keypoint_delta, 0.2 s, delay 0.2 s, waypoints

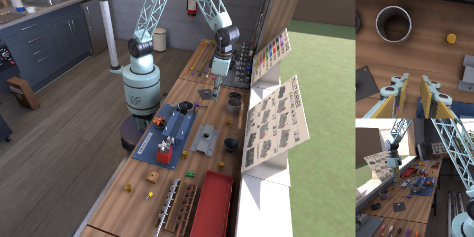R 239 694 991, -2 100 0, -31 0 -95, 25. Base. Camera 823, 2 66 75, 100 -3 0

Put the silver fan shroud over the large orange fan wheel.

R594521521505500502506501501 B500500500
